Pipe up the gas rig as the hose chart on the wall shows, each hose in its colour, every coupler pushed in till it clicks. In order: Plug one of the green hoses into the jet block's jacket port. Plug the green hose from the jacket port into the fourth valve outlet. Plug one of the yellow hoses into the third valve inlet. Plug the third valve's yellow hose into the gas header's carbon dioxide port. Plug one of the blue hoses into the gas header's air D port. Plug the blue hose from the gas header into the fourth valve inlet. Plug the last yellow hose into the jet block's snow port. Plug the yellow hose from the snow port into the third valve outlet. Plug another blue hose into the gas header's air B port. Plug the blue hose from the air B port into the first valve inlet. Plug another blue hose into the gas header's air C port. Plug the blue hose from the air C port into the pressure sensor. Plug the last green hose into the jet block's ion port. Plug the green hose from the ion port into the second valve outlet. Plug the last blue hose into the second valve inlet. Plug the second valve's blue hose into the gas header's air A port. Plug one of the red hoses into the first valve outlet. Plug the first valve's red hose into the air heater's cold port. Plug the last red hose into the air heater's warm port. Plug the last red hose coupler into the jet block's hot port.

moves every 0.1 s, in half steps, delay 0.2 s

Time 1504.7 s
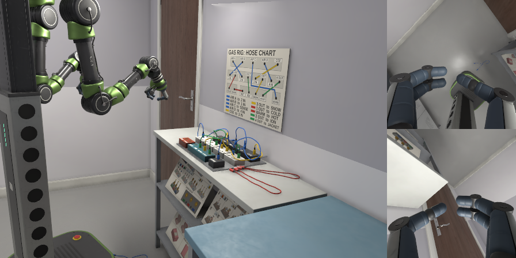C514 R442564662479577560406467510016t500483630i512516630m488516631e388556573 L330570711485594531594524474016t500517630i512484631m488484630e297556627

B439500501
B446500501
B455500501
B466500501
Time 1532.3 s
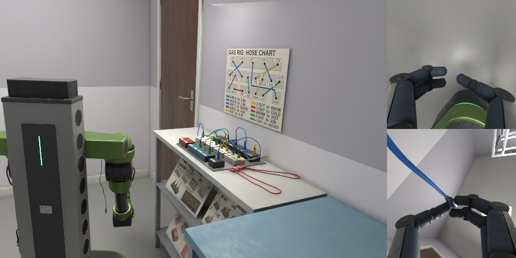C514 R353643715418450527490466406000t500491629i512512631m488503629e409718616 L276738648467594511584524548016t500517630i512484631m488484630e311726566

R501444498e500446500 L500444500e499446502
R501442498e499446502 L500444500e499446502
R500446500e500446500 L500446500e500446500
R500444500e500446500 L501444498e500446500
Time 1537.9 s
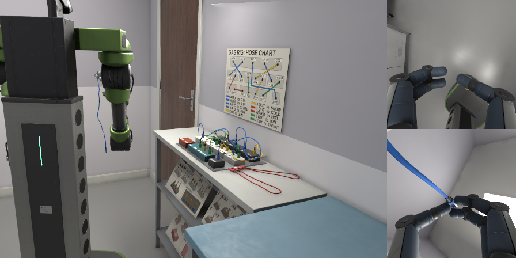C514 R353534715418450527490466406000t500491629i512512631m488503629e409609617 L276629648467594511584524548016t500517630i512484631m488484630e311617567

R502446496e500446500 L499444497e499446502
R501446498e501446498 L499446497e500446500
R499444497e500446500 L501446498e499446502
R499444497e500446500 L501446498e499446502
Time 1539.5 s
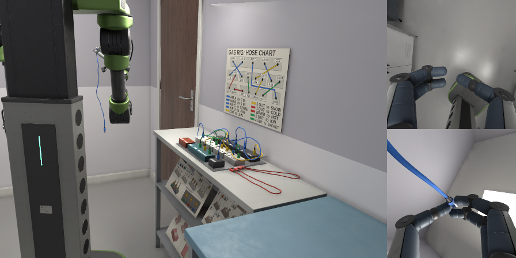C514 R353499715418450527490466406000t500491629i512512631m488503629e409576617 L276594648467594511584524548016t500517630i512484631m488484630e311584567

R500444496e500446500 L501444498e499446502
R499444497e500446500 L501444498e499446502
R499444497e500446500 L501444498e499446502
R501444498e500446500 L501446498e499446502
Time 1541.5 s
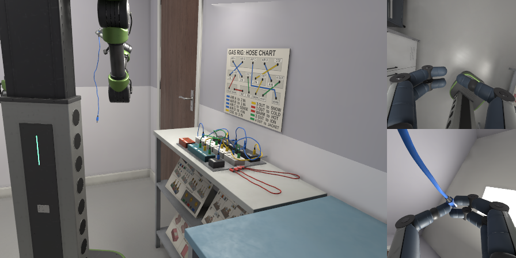C514 R358475717419450531486466407000t500491629i512512631m488503629e409549616 L278570654468594513586524544016t500517630i512484631m488484630e310557569

B521519440
B524521434
B526523427
B528525422
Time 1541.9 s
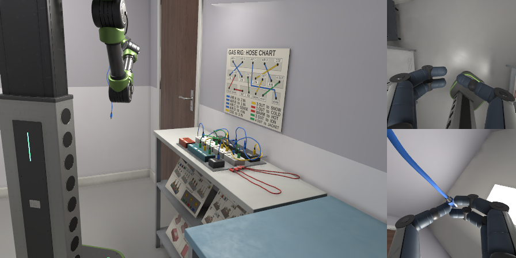C514 R378475725426450545469466411000t500491629i512512631m488503629e411549616 L289570678470594518593524528016t500517630i512484631m488484630e305557589

B529525419
B530526417
B531526416
B531526416
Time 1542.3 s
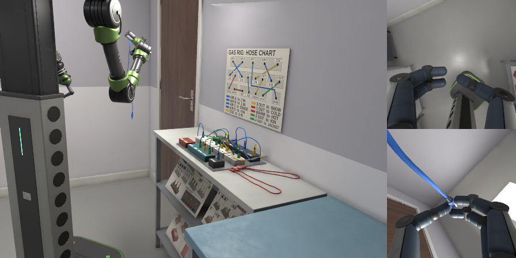C514 R403475729436450559452466419000t500491629i512512631m488503629e413549615 L305570700475594524597524509016t500517630i512484631m488484630e303557607

B530525417
B528525420
B527524425
B525522431
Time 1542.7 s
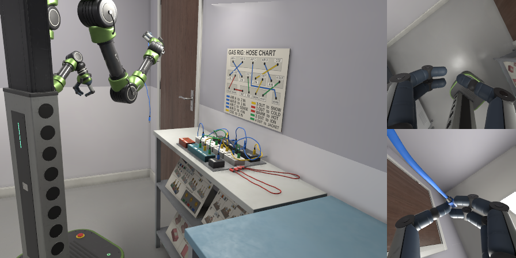C514 R436475727455450574432466435000t500491629i512512631m488503629e415549614 L334570725482594529595524482016t500517630i512484631m488484630e309557639

B523520437
B520517445
B516515453
B513512462
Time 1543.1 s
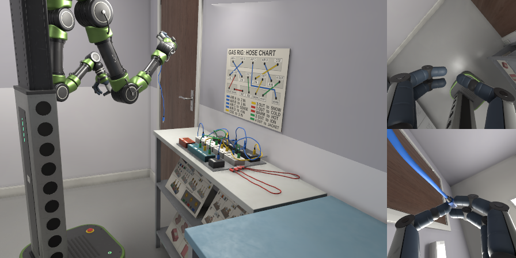C514 R456475720467450580422466447000t500491629i512512631m488503629e416549613 L355570736487594532591524467016t500517630i512484631m488484630e314557653

B510509472
R496496494 B506506483
B502503493
hold
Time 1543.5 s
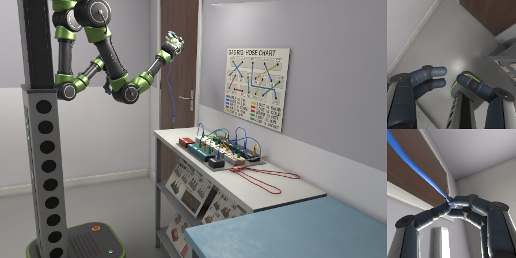C514 R467475715476450583417466455000t500491629i512512631m488503629e417549612 L369570741490594533587524458016t500517630i512484631m488484630e321557664

hold
hold
hold
hold
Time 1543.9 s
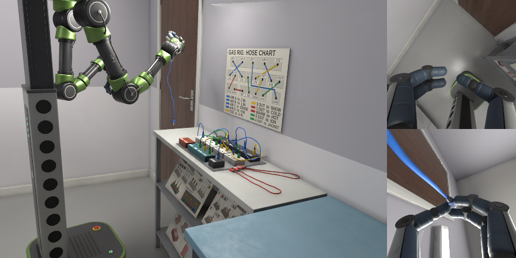C514 R467475714476450583417466456000t500491629i512512631m488503629e417549612 L369570740491594533587524457016t500517630i512484631m488484630e321557665

hold
hold
hold
hold
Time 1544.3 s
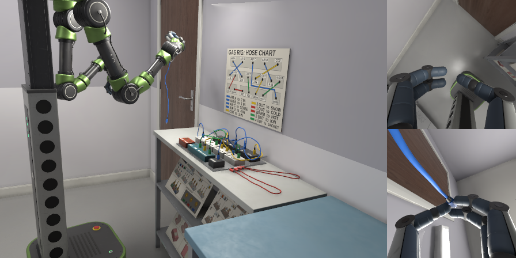C514 R468475715476450583417466456000t500491629i512512631m488503629e417549612 L369570741491594533587524457016t500517630i512484631m488484630e321557665

hold
hold
hold
hold
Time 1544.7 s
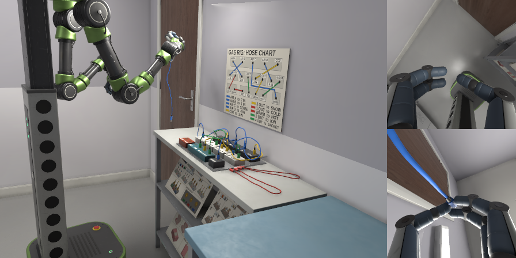C514 R468475714476450583417466456000t500491629i512512631m488503629e417549612 L369570741491594533587524457016t500517630i512484631m488484630e321557665

hold
hold
hold
hold
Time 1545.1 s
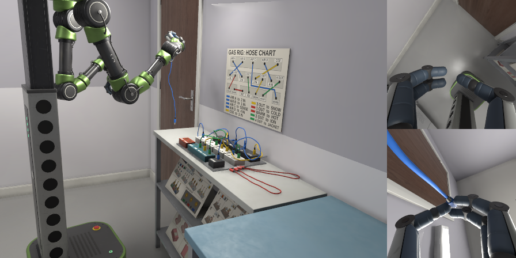C514 R468475714476450583417466456000t500491629i512512631m488503629e417549612 L369570741491594533587524457016t500517630i512484631m488484630e321557665

hold
hold
hold
hold
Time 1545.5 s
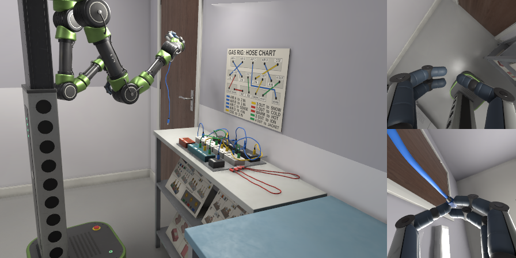C514 R468475714476450583417466456000t500491629i512512631m488503629e417549612 L369570741491594533587524457016t500517630i512484631m488484630e321557665

hold
hold
hold
hold
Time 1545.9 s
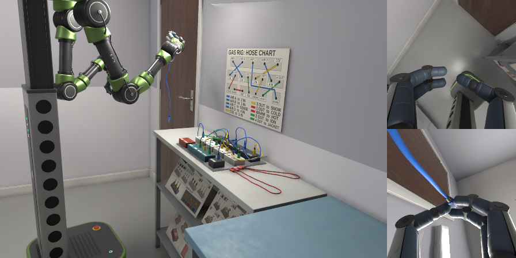C514 R468475714476450583417466456000t500491629i512512631m488503629e417549612 L369570741491594533587524457016t500517630i512484631m488484630e321557665

hold
hold
hold
hold
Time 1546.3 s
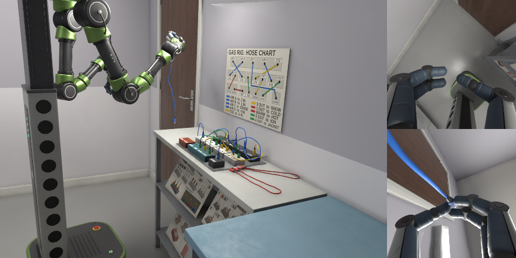C514 R468475714476450583417466456000t500491629i512512631m488503629e417549612 L369570741491594533587524457016t500517630i512484631m488484630e321557665

hold
hold
hold
hold
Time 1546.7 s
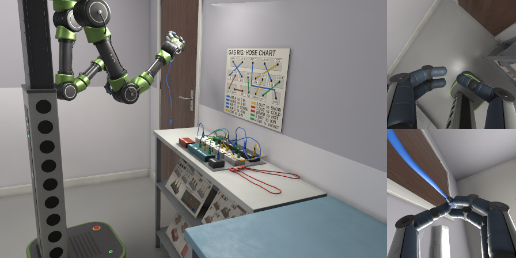C514 R468475714476450583417466456000t500491629i512512631m488503629e417549612 L369570741491594533587524457016t500517630i512484631m488484630e321557665

hold
hold
hold
hold
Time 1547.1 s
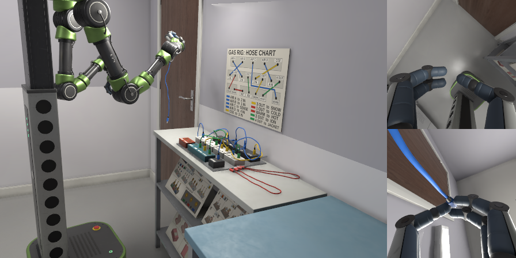C514 R468475714476450583417466456000t500491629i512512631m488503629e417549612 L369570741491594533587524457016t500517630i512484631m488484630e321557665

hold
hold
hold
hold
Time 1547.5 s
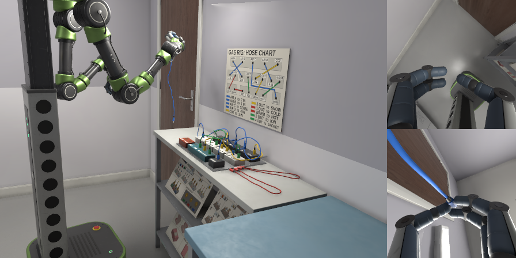C514 R468475714476450583417466456000t500491629i512512631m488503629e417549612 L369570741491594533587524457016t500517630i512484631m488484630e321557665

hold
hold
R500518496500500504500
R503542495502500510500
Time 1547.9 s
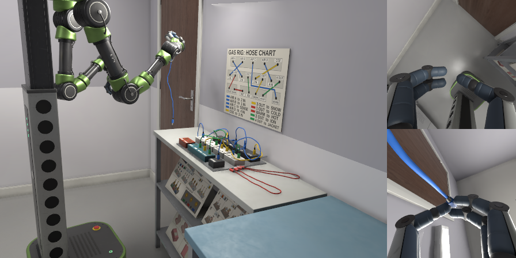C514 R468475714476450583417466456000t500491629i512512631m488503629e417549612 L369570741491594533587524457016t500517630i512484631m488484630e321557665

R506572492503500517500
R508590488503500521500
R510600485505498530500
R512602477506498537500
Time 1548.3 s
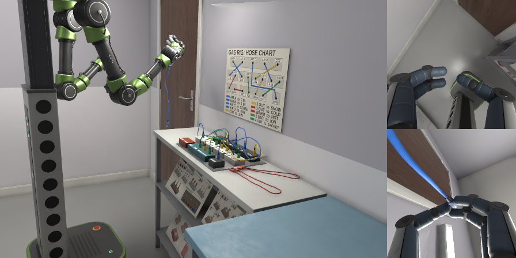C514 R469484714480447583420460455000t500491629i512512631m488503629e413552608 L369570741491594533587524457016t500517630i512484631m488484630e321557665

R513600471509498549500
R515594463511500557500
R515584458512500564500
R515574454514500565500
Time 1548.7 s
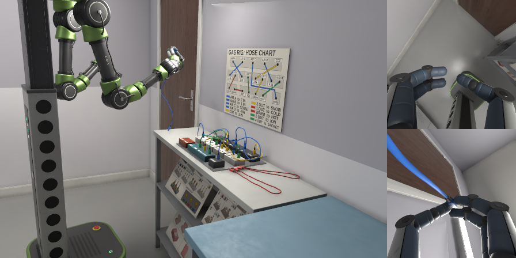C514 R471499710491442581430446453000t500491629i512512631m488503629e407554602 L369570741491594533587524457016t500517630i512484631m488484630e321557665

R515566454516502566500
R516562452516502566500
R516558452516504566500
R516554450517504567500
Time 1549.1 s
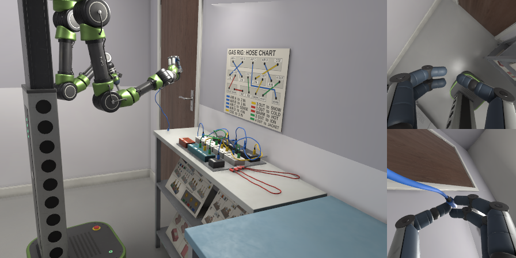C514 R475513702518436575457426448000t500491629i512512631m488503629e397557593 L369570741491594533587524457016t500517630i512484631m488484630e321557665

R517552448517506567500
R518552446517508567500
R519550445518510565500
R520550443518510565500
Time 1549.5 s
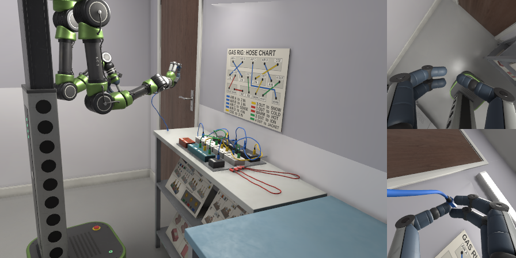C514 R478521695540440569482421442000t500491629i512512631m488503629e392558588 L369570741491594533587524457016t500517630i512484631m488484630e321557665

R523548442520510566500
R524546440520512566500
R526546439521514565500
R527546438521516565500
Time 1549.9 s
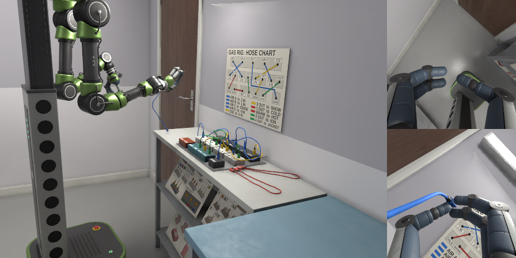C514 R482529686564453561508425434000t500491629i512512631m488503629e387558582 L369570741491594533587524457016t500517630i512484631m488484630e321557665

R528546436521516565500
R528546436522518563500
R531546435522518563500
R531546435522520563500
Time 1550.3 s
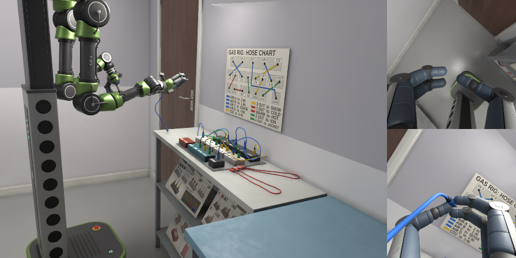C514 R487538676583474550527440425000t500491629i512512631m488503629e383557579 L369570741491594533587524457016t500517630i512484631m488484630e321557665

R533548431522520563500
R533552431523522561500
R534554430525522560500t500505497i500494497
R536558429524522559500
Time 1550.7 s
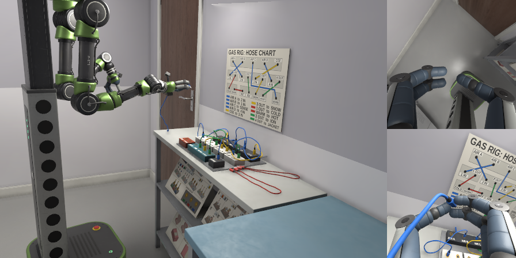C514 R494547663593503538536464414000t500491629i512512631m488503629e380557578 L369570741491594533587524457016t500517630i512484631m488484630e321557665

R537562427523522557500
R536564429523522552500
R535568431521520547500
R535570432518518543500
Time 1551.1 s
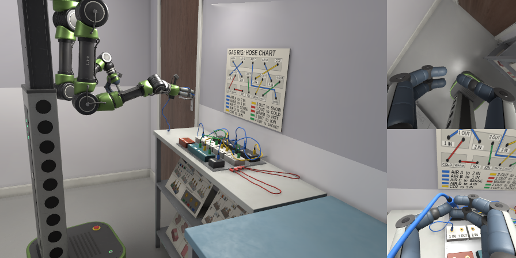C514 R499557653592526529534485407000t500492629i512513632m488503629e380557580 L369570741491594533587524457016t500517630i512484631m488484630e321557665

R535574432517516538500
R534576434515514532500
R532578438514514530500
R529582443513512527500
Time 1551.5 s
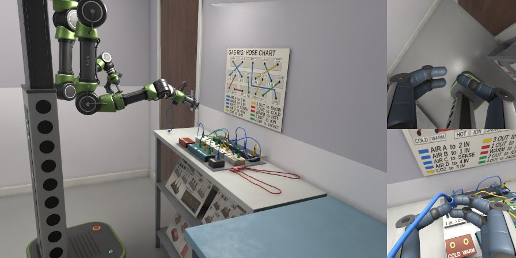C514 R505569642586545524526503403000t500492629i512513632m488503629e381557582 L369570741491594533587524457016t500517630i512484631m488484630e321557665

R531584448514512525500
R528588454512510524500
R526592462512510524500
R524594470511510522500
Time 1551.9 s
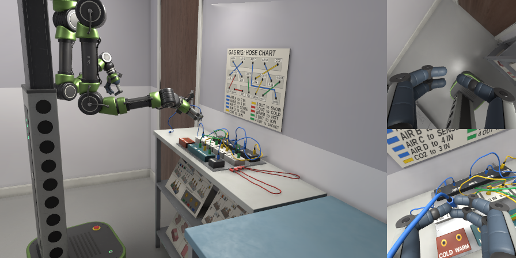C514 R510583633580556523518514403000t500492629i512513632m488503629e385558584 L369570741491594533587524457016t500517630i512484631m488484630e321557665

R519582480509510518500
R514564489506508514500
R507538495504504509500t500505498
Rt500504498
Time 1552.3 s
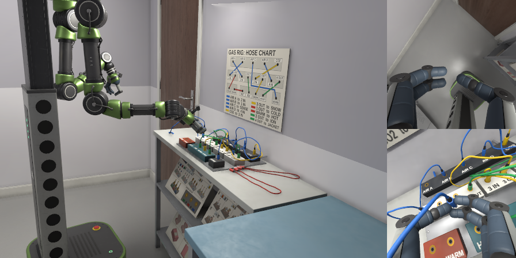C514 R515599628573564522510522403000t500492629i512513632m488503629e391558585 L369570741491594533587524457016t500517630i512484631m488484630e321557665

hold
R498500499
R498500499
hold
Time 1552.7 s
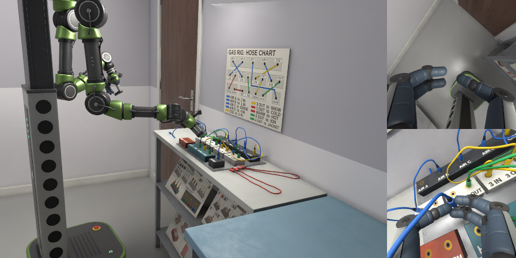C514 R515602628572566523509523403000t500492629i512513632m488503629e392558585 L369570741491594533587524457016t500517630i512484631m488484630e321557665

hold
hold
hold
hold
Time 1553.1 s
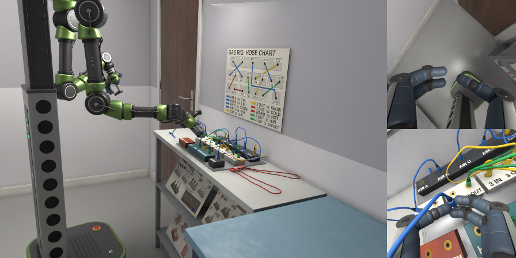C514 R515602628572566523509523403000t500492629i512513632m488503629e392558585 L369570741491594533587524457016t500517630i512484631m488484630e321557665

R510502503
R521506506
R532510512
R534512513498502499500
R535512511
R531514509
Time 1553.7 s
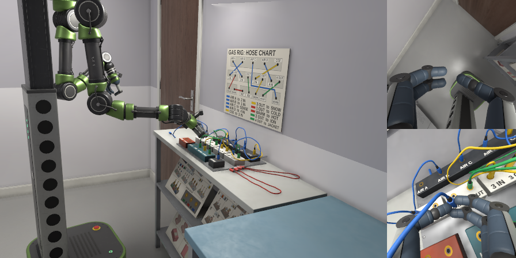C514 R518603629572566523509523403000t500492629i512513632m488503629e395557586 L369570741491594533587524457016t500517630i512484631m488484630e321557665

R525516508
R516516508
R509514505
R504512505
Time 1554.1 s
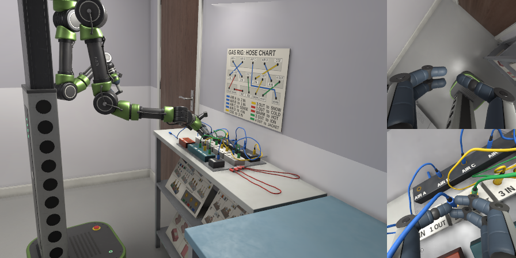C514 R524606631572566521508523403000t500492629i512513632m488503629e401557587 L369570741491594533587524457016t500517630i512484631m488484630e321557665

R501510503
R501508503
R498508499496500503500
R496508498495500506500
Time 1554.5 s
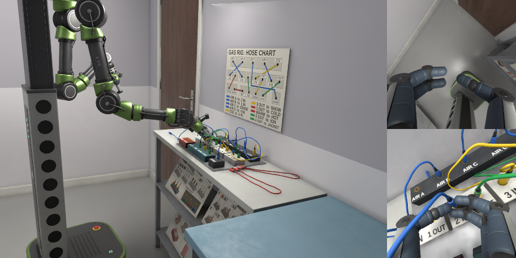C514 R525608632573565521508523403000t500492629i512513632m488503629e403557588 L369570741491594533587524457016t500517630i512484631m488484630e321557665

R495506497492500512500
R495504497494500512500
R495504497495500511500
hold
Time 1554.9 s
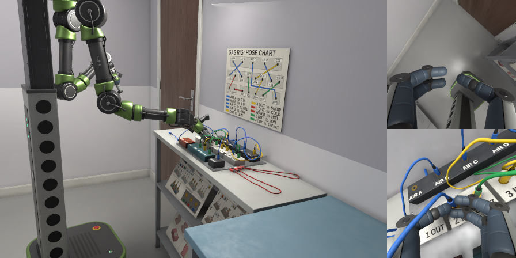C514 R525609632571568520508520402000t500492629i512513632m488503629e404556588 L369570741491594533587524457016t500517630i512484631m488484630e321557665

Ri500493497
Rt500506496i500492496m500499499
Rt500507496m500498499
Rt500508495i500491495m500497498
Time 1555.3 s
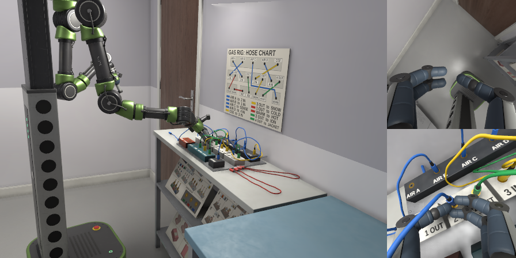C514 R525610631568571518507518402000t500492629i512513631m488503629e405556588 L369570741491594533587524457016t500517630i512484631m488484630e321557665

R498500499498500504500t500509494i500489495m500496498
R498500499495500511500t500510493
R498500499492500516500
R498500499488500519500
R498500499489500517500i500488494
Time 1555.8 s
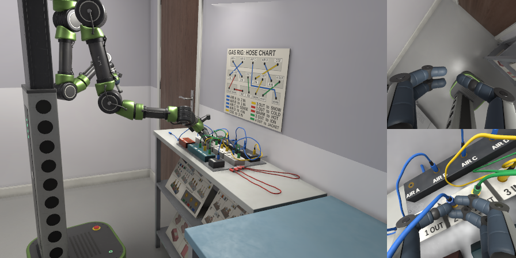C514 R524610631565574517506517402000t500492628i512513632m488501628e406556588 L369570741491594533587524457016t500517630i512484631m488484630e321557665

R499502497t500508495i500489495m500498499
R497504496t500509494i500488494
R495504497
hold
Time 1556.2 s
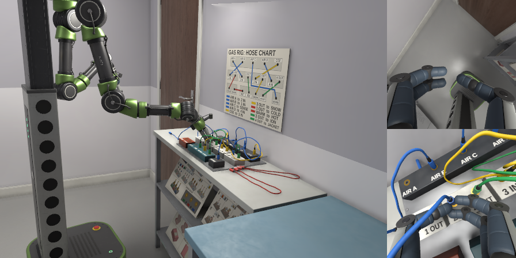C514 R524610631559580513505512401000t500493628i512513632m488501628e409556589 L369570741491594533587524457016t500517630i512484631m488484630e321557665

R497504501
hold
R502502501
hold
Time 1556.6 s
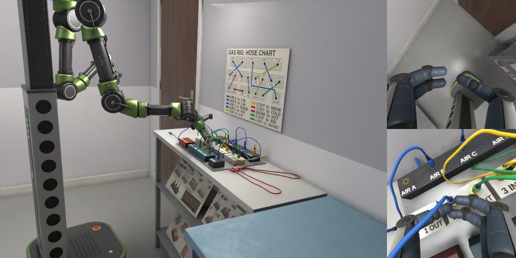C514 R524610631559580513505512401000t500493628i512513632m488501628e409556589 L369570741491594533587524457016t500517630i512484631m488484630e321557665

R500502500
R498502499
hold
hold
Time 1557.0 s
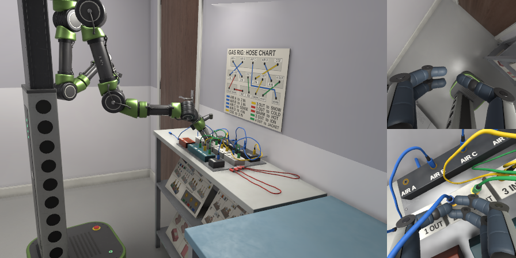C514 R524610631559580513505512401000t500493628i512513632m488501628e409556589 L369570741491594533587524457016t500517630i512484631m488484630e321557665

R498506499t500515489i500484491m500493496
R498508499t500519483i500480487m500489492
Rt500520483i500479487
hold
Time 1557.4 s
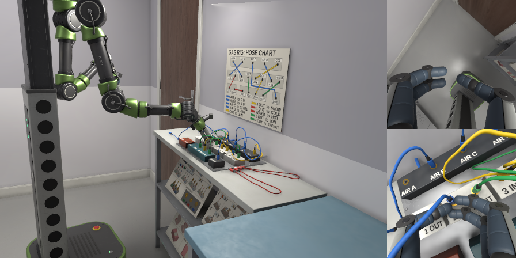C514 R524611631559580513505512401000t500493628i512513632m488500627e409556589 L369570741491594533587524457016t500517630i512484631m488484630e321557665

Rt500517487
Rt500509494i500488494m500492496
Rt500507496i500490496m500494498
Rt500506498i500492497m500495499
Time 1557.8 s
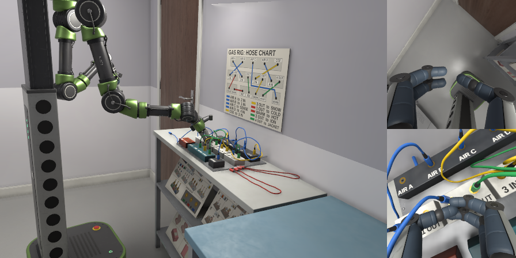C514 R524612630558580513505512401000t500501622i512505627m488498625e409556589 L370570740491594533587524457016t500517630i512484631m488484630e321557665

Rt500504499i500493498m500496500
Rt500503500i500494499m500497500
Rt500501500i500495499m500498500
Rt500499502i500497500m500500501
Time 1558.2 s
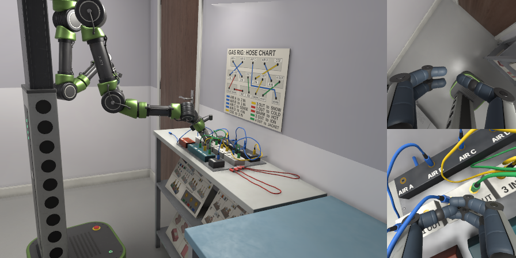C514 R524612630558580513505512401000t500501624i512505628m488499627e409556589 L369570740491594533587524457016t500517630i512484631m488484630e321557665

Rt500498502i500498500m500501501
hold
hold
hold
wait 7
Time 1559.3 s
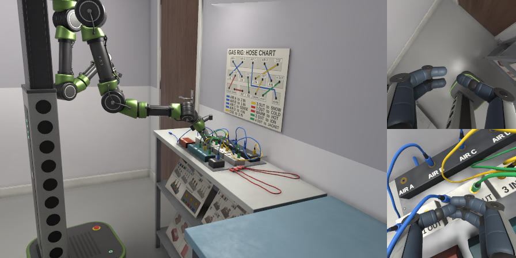C514 R524612631558580513505512401000t500500626i512507630m488500629e409556589 L369570740491594533587524457016t500517630i512484631m488484630e321557665

hold
hold
hold
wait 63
R499500502
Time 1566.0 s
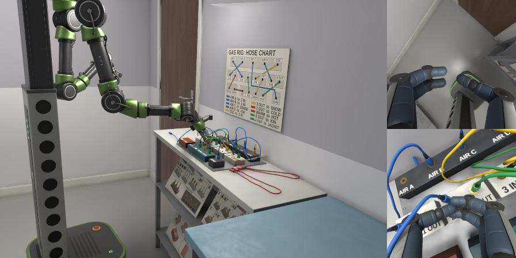C514 R524612631558580513505512401000t500500626i512507630m488500629e409556589 L369570740491594533587524457016t500517630i512484631m488484630e321557665

R497498501t500495502i500499500m500504501
Rt500488503i500505500m500511501
R497498501t500483503i500509500m500516502
Ri500509500m500516502
Rm500513503
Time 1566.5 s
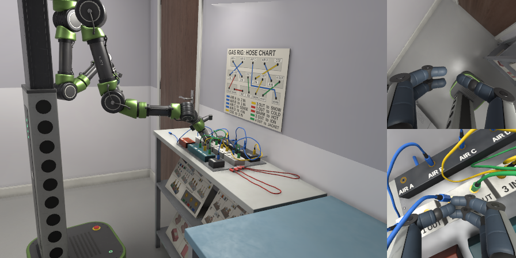C514 R524612631558580513505512401000t500495627i512509630m488503628e408556589 L369570741491594533587524457016t500517630i512484631m488484630e321557665

Rm500511503
Rm500509503
Rm500508502
Rm500507502
